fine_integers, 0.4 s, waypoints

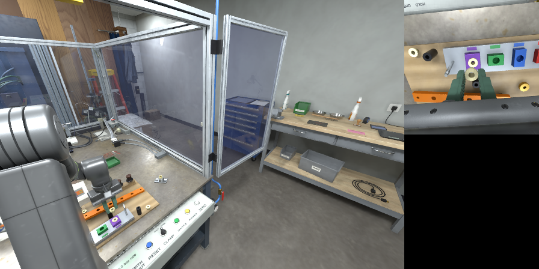R 508 -151 128, 0 -1 -100, 0 100 -1, 21. Base. Camera -107 -69 707, 61 -67 -42, -74 -67 0
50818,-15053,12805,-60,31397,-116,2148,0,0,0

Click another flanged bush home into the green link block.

51496,-9411,8931,-72,31381,-35,1238,2,-13,-4
